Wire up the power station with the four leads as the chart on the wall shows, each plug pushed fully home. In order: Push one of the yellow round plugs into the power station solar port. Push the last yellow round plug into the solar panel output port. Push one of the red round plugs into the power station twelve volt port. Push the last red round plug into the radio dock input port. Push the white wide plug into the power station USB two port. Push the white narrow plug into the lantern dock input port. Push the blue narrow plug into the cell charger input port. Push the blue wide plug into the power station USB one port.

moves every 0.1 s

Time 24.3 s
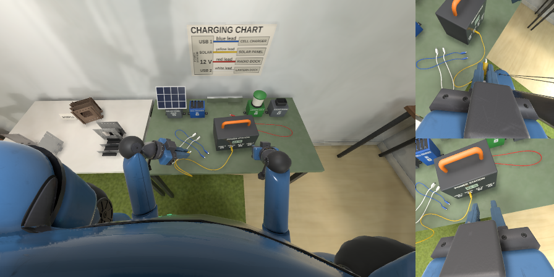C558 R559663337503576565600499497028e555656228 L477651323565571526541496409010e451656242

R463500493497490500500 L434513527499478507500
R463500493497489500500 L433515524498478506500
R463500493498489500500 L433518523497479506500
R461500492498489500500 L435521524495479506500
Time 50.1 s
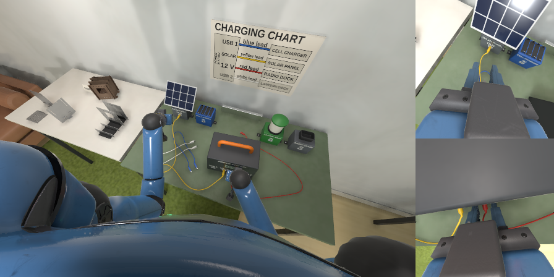C558 R535697313509593536597500476028e561655219 L446662384500570572600502497028e448655268

R498485490
R497480488
R497476488501497500500
R498471491502493500500
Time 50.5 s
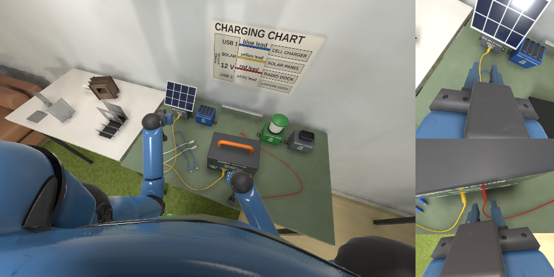C558 R534687308507592538598501479028e563655217 L446662384500570572600502497028e448655269

R499459496502489500500
R500449503503487499500
R504446517505486499500
R508448531506486499500
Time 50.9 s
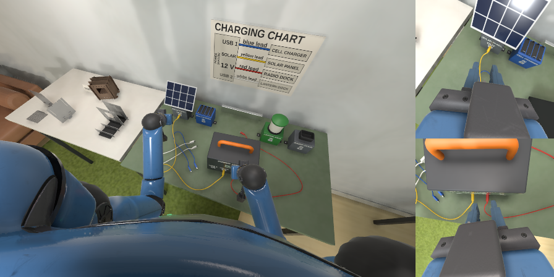C558 R535665313500590544600501499028e560656221 L446662384500570572600502497028e448655269

R510454542505486499500
R513462549504486499500
R516473555503486499500
R517485558502485498500
